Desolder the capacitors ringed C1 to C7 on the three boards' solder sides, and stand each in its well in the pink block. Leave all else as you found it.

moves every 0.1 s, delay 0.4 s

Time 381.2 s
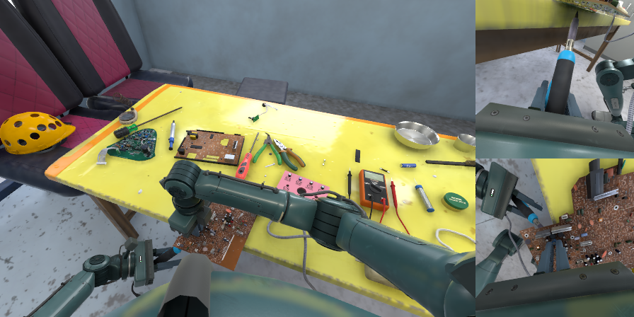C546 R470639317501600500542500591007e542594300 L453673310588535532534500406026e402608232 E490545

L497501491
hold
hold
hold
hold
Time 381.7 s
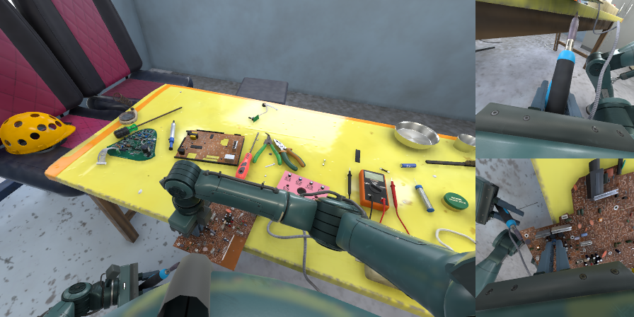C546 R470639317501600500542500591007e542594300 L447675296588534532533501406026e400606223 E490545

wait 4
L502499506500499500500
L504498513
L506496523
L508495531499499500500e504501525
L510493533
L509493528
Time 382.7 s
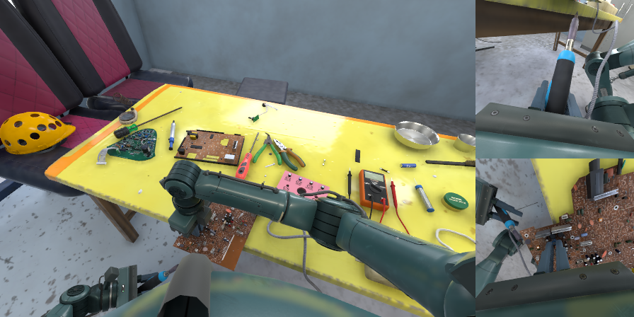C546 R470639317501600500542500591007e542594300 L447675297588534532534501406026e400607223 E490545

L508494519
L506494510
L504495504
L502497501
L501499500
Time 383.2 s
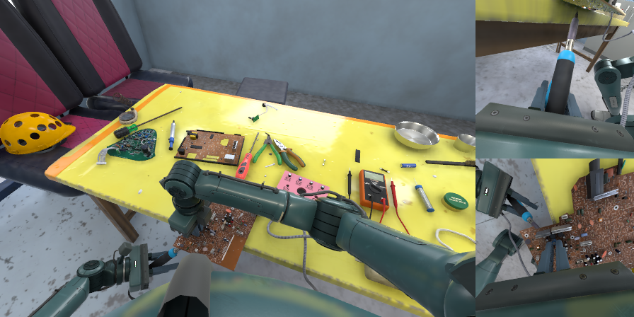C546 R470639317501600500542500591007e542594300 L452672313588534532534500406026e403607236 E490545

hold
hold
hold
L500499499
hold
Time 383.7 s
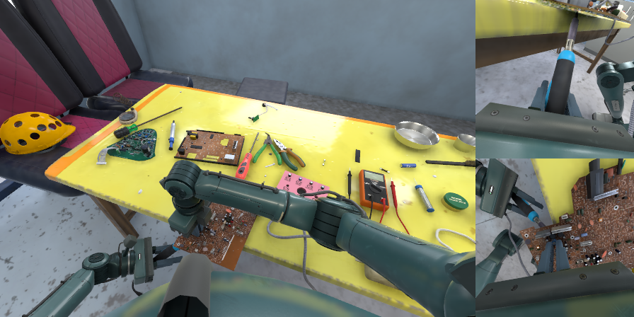C546 R470639317501600500542500591007e542594300 L454670315588534532534500406026e403607236 E490545

hold
L500499500
hold
L500499500
L500499500
L500499500
L500499500
hold
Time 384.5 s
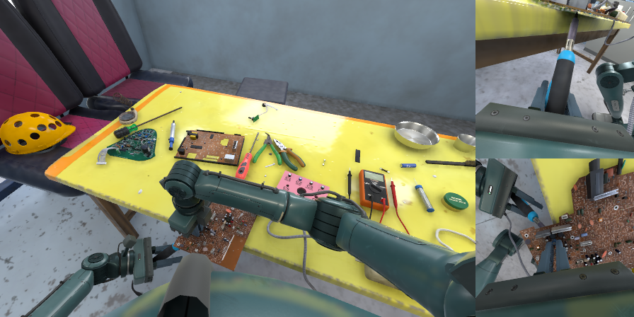C546 R470639317501600500542500591007e542594300 L454670314588534532534500406026e403607236 E490545

L500499500
hold
L501498500
R500500500 L500500500
hold
hold
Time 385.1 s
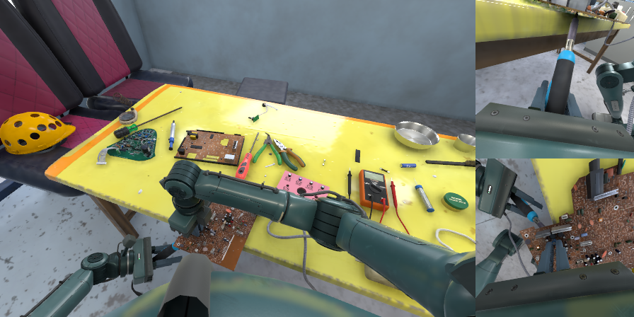C546 R470639317501600500542500591007e542594300 L453670314588535532534500406026e402607236 E490545

hold
hold
hold
L501499500
hold
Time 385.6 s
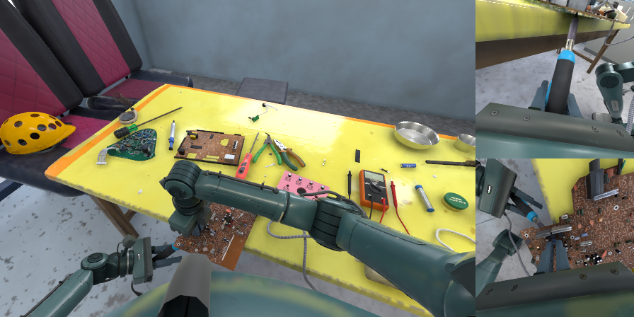C546 R470639317501600500542500591007e542594300 L453670314588534532534500406026e402607236 E490545

hold
hold
hold
hold
hold
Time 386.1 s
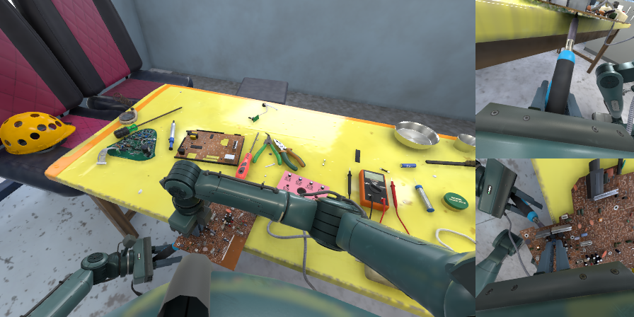C546 R470639317501600500542500591007e542594300 L453670314588535532534500406026e402607236 E490545

hold
hold
hold
hold
hold
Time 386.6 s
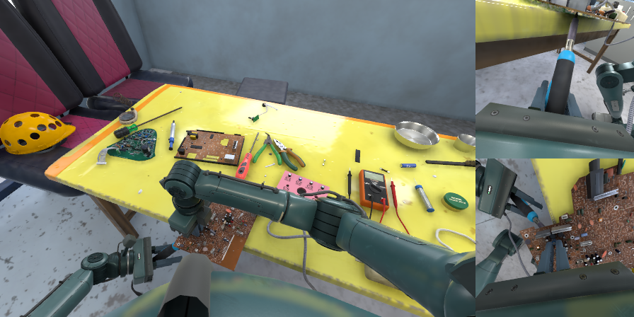C546 R470639317501600500542500591007e542594300 L453670314588535532534500406026e402607236 E490545

hold
hold
hold
hold
hold
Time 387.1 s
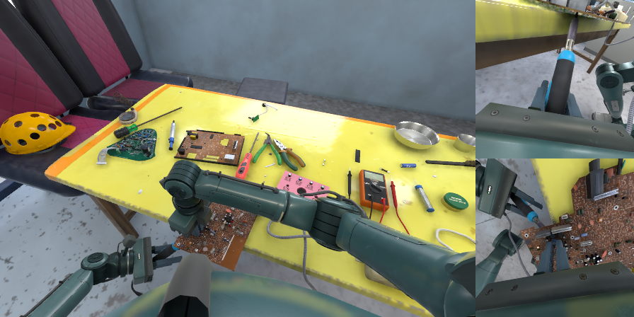C546 R470639317501600500542500591007e542594300 L453670314588535532534500406026e402607236 E490545

hold
hold
hold
hold
hold
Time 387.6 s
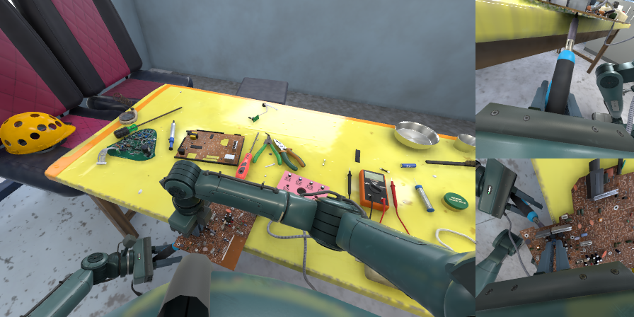C546 R470639317501600500542500591007e542594300 L453670314588535532534500406026e402607236 E490545

hold
hold
R500496500 L495504497
R500491500 L488509493
R502484501500501500500 L479514486
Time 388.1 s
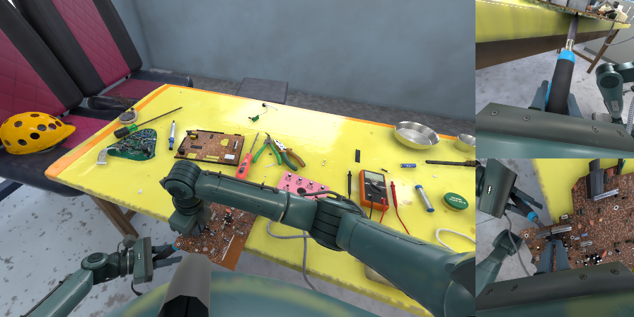C546 R470639317501600500542500591007e542594300 L453670314588535532534500406026e402607236 E490545

R506480503500502500500 L473517480
R516482508500505500500 L476514481
R526488514500508500500e523493509 L484508487
R536494520500512500500e534491510 L492504493500501500500
R542497523500514500500e538494505
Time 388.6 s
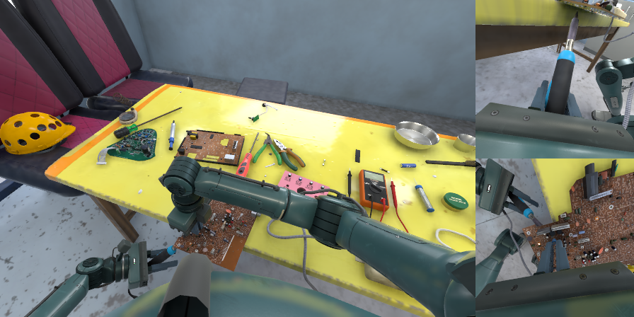C546 R471634317501600500543500590007e543592301 L447674310588534532535500406026e402607234 E490545

R545499524499515500500 L499500500
R545500524500515500500
R545500525500515500500
R545500524500515500500
R545500524500515500500
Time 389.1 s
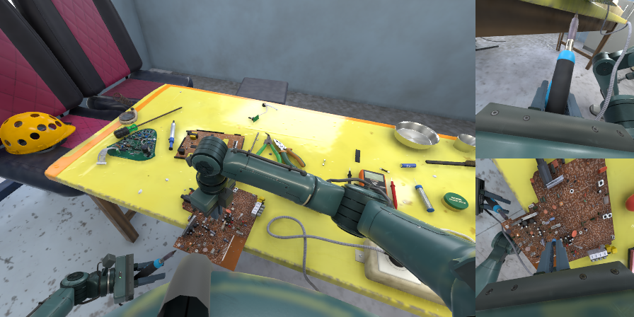C546 R486630325501600500558500582007e556589304 L441677305588534532534499406026e402607234 E490545

R545500524500515500500
R545500525500515500500
R545500524500514500500
R542500523501513500500
R538500521501513499500
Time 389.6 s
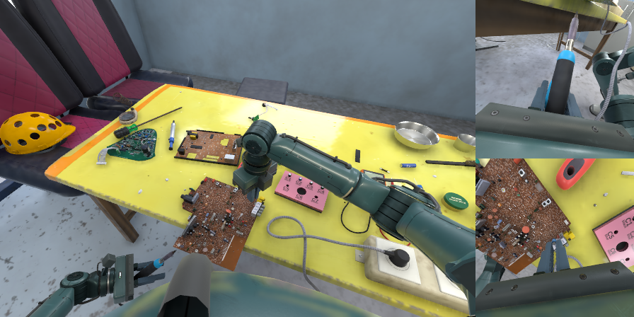C546 R512630339500600500580500560007e577587301 L441677305588534532534499406026e402607234 E490545

R528500515500510499500
R518500510500506500500
R508500504
R503500501
R500500500
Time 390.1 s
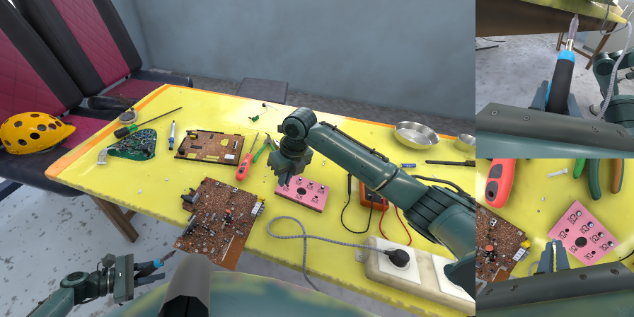C546 R535630352500600500593500538007e587584299 L441677305588534532534499406026e402607234 E490545

hold
hold
hold
hold
hold
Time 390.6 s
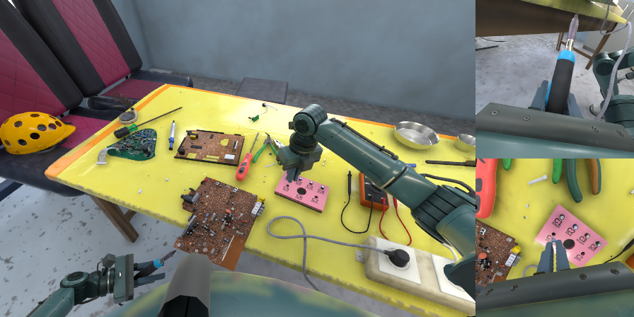C546 R538630353500600500594500535007e588584298 L441678305588534532534499406026e402607234 E490545

hold
hold
hold
R500502500
R500506500
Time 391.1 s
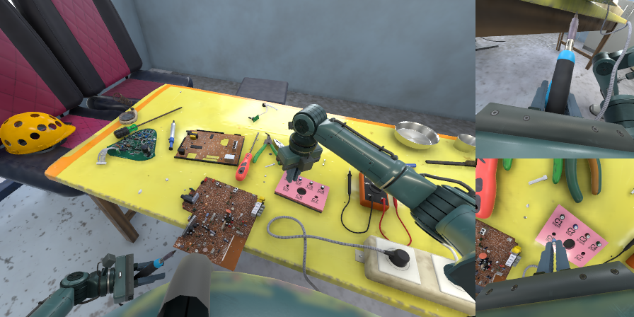C546 R538630353500600500594500535007e588584298 L441677305588534532534499406026e402607234 E490545

R499510500
R499512500
R499512501
R500510501
R500507500
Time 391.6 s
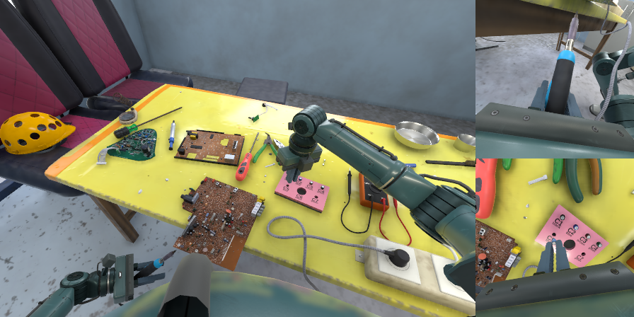C546 R538631353500600500594500535007e587584298 L441678305588534532534499406026e402607234 E490545

R500504500
hold
hold
hold
hold
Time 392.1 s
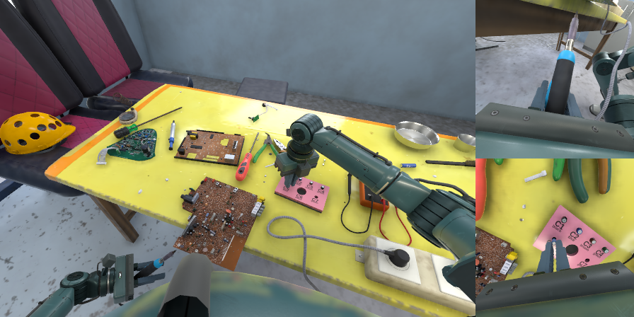C546 R537636353500600500594500535007e587586297 L441677305588534532534499406026e402607234 E490545

R500501500
R500502500
R500503500
R500503500
R500500500 L500500500500500500500
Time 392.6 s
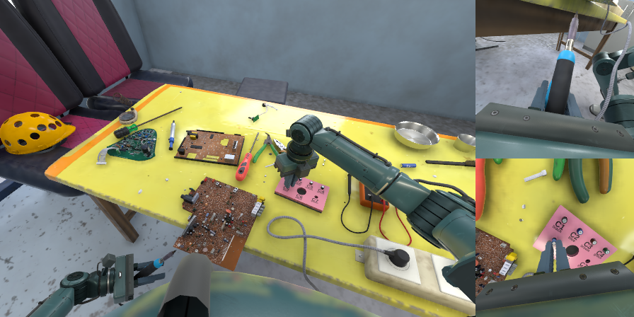C546 R537637353500600500594500535007e587586297 L441677305588534532534499406026e402607234 E490545

hold
hold
hold
hold
hold
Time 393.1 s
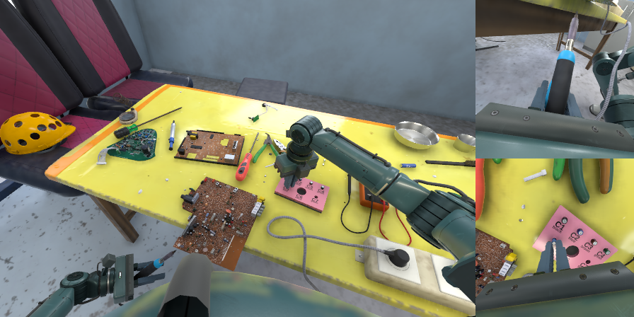C546 R537637354500600500594500535007e587586297 L441678305588534532535499406026e402607234 E490545

R500499500
hold
R500499501
R501499501
hold
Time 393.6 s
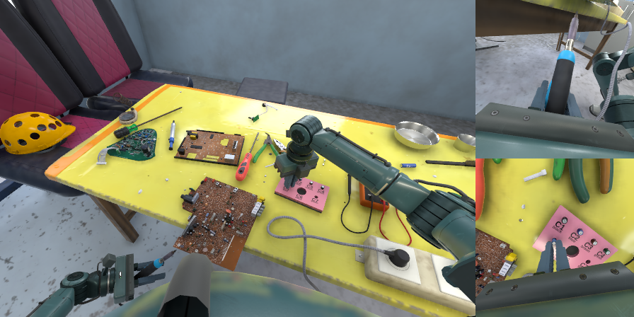C546 R538637354500600500594500535007e586586297 L441677305588534532535499406026e402607234 E490545

hold
hold
hold
R500501500
R500502500
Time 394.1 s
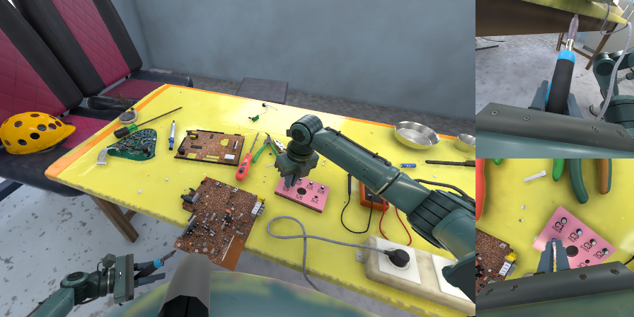C546 R538637354500600500594500535007e587586297 L441678305588534532535499406026e402607234 E490545

R500503500
R500503500
R500503500
R499503500
R499503500
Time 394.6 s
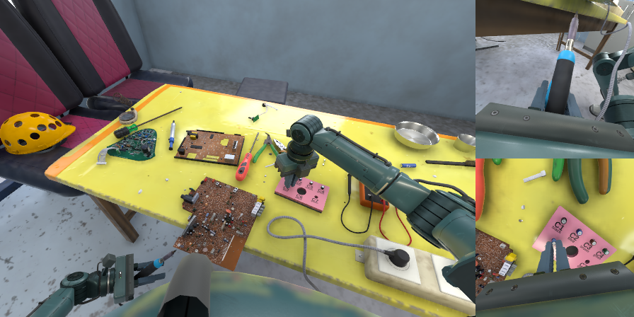C546 R538637354500600500594500535007e587586297 L441678305588534532535499406026e402607234 E490545

R500503500
R501504500
R500500500 L500500500500500500500
hold
hold
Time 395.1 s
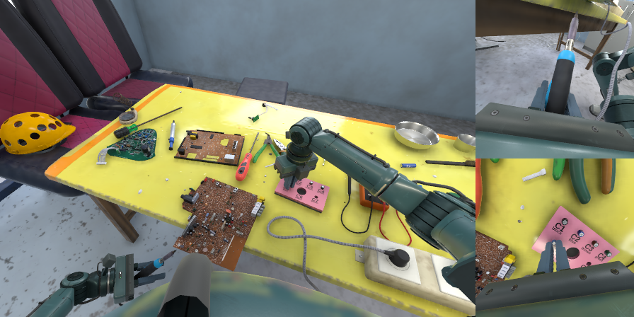C546 R538638354500600500594500535007e586586297 L441678305588534532535499406026e402607234 E490545

hold
hold
hold
R500500500500501500510
hold
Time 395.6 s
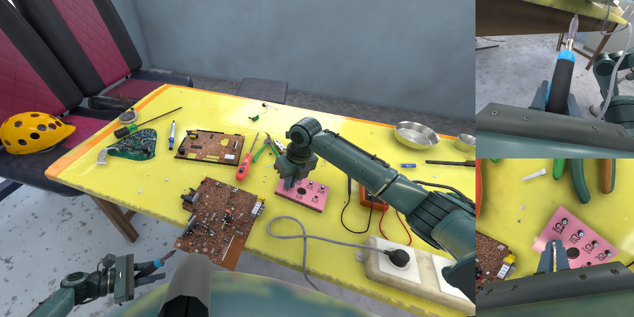C546 R538638354500600500594500535007e586586297 L441677305588534533535499406026e402607234 E490545

hold
hold
R500499500
R500495500
R500490500
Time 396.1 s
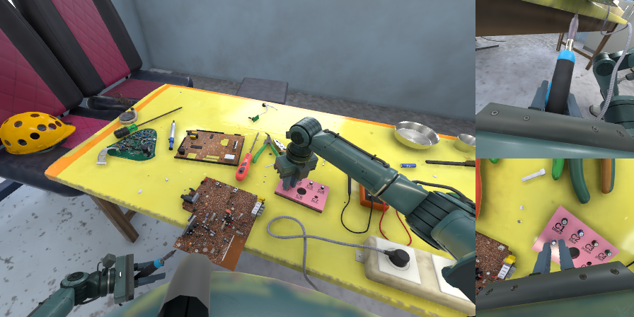C546 R538638354500600500594500534017e586586297 L441678305588534533535499406026e402607234 E490545

R497485499501501500500
R492482497503502500496
R482484493506505500500
R473490490508508500500
R464496488510510499500
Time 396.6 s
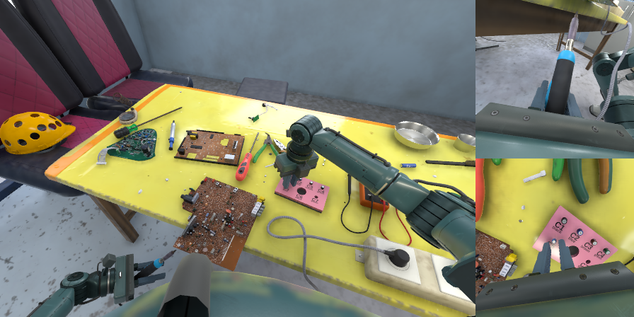C546 R538636354500600500594500534017e586586297 L441678305588534533535499406026e402607234 E490545

R461499487512512499500
R460499486513512499500
R459499485513512500500
R459500486512512500500
R460500486512512499500
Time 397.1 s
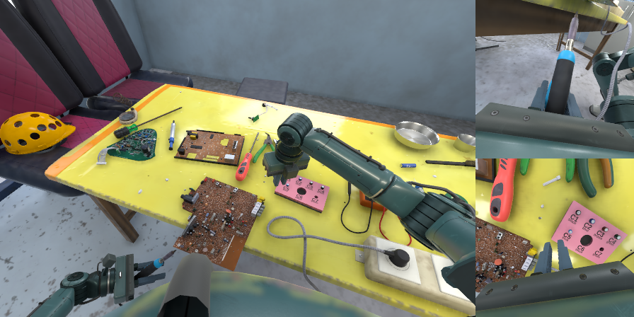C546 R524630349502599515598495521013e581590297 L441678305588534533535499406026e402607234 E490545

R460499486513512499500
R460499485513513499500
R460499485513512499500e458506498
R460499485513512499500e457503497
R461498485513512499500
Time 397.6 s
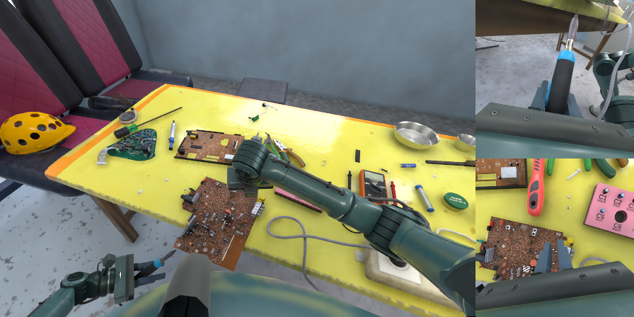C546 R502629341509592538600492496013e563597296 L441678305588534533535499406026e402607234 E490545

R461498485512512500500
R462498485512511500500
R467499487511510499500
R476499490508507499500
R485499493505504500500
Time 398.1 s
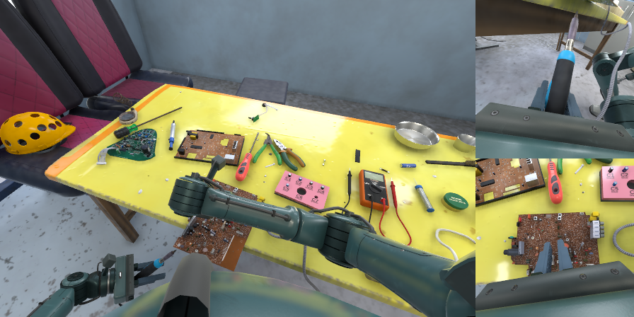C546 R480628333522580556596494471013e539599293 L441678305588534533535499406026e402607234 E490545

R494500497
hold
R500501500500500500500
hold
R500500500
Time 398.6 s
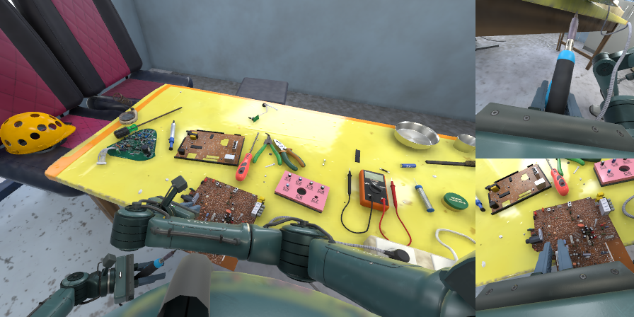C546 R467627328530571564591499458013e525598288 L441678305588534533535499406026e402607234 E490545

hold
hold
hold
hold
hold
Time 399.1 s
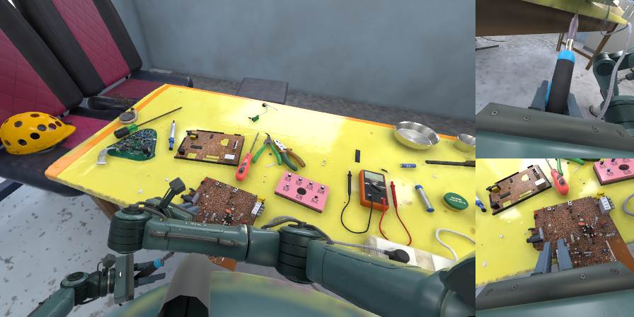C546 R467627328530570564591500458013e524598288 L441678305588534533535499406026e402607234 E490545

R500503500
R499508500
R499513500500500499500
R499516500
R499516501e499501499
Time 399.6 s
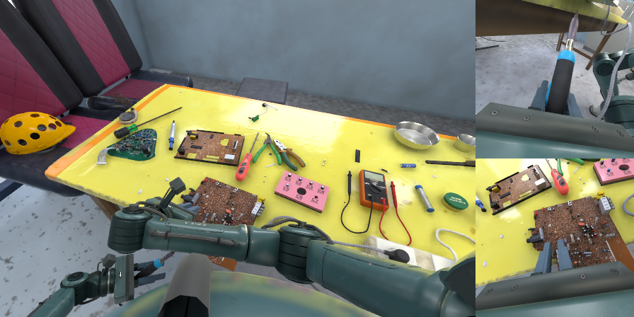C546 R467627328530570564591500458013e524598288 L441678305588534533535499406026e402607234 E490545

R500514501
R500509500500500500500
R500505500
R499502500
hold
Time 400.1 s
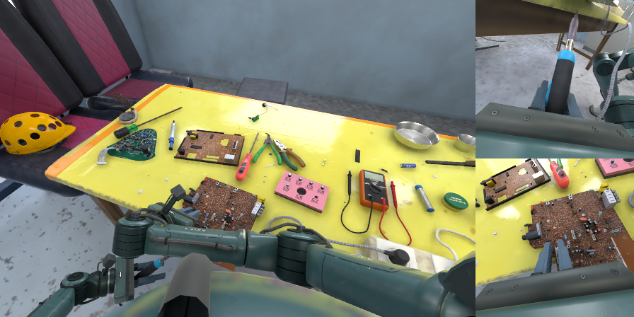C546 R466635328531570564591499458013e524599287 L441678305588534533535499406026e402607234 E490545

hold
hold
R500501500
R501503500
R501505500
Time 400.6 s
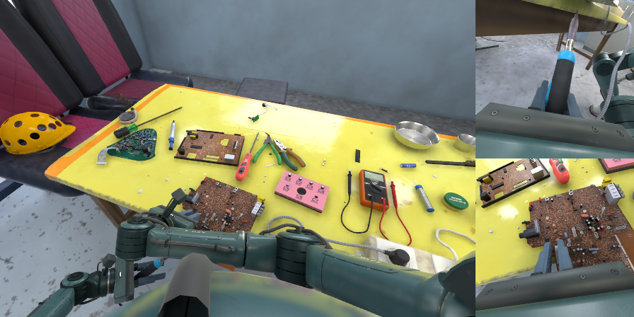C546 R466637328531570564590499457013e524599286 L441677305588534533535499406026e402607234 E490545

R501506500
R500504499
R500500500 L500500500500500500500
hold
hold
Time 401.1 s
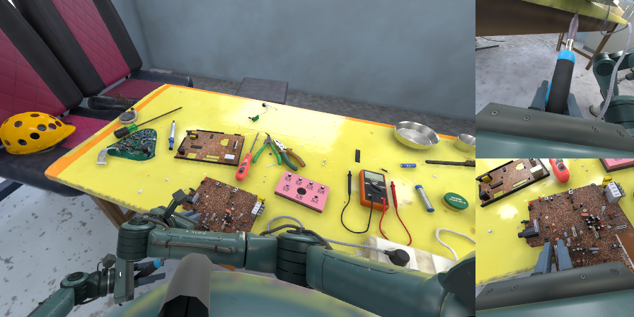C546 R467638328531570564591499457013e524599286 L441677305588534533535499406026e402607234 E490545

hold
hold
hold
R500500500500500500487
hold
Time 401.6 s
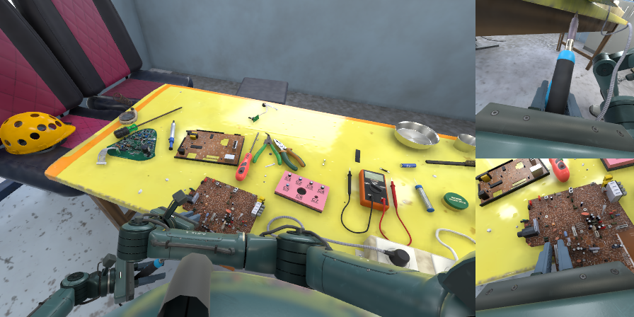C546 R466638328531570564591499458013e524600286 L441677305588534533535499406026e402607234 E490545

hold
hold
hold
hold
hold
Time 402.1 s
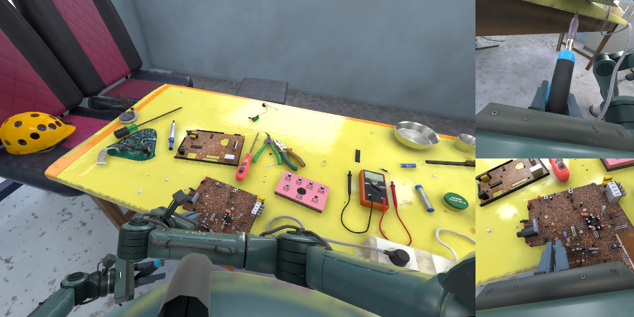C546 R466638328531570564590499457005e524600286 L441677305588534533535499406026e402607234 E490545

hold
hold
hold
hold
Re500496505
